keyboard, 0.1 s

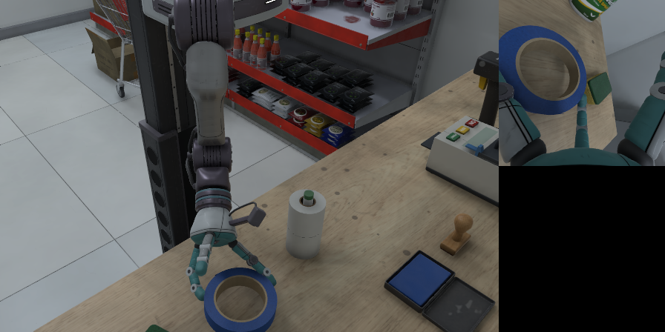R -51 552 407, 5 46 -89, -92 -32 -22, 119, tips 0 -95 105, 81 47 107, -21 12 122. Camera 627, 0 61 79, 100 0 0

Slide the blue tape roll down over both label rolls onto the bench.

> d10 r17 w9 q1 x5
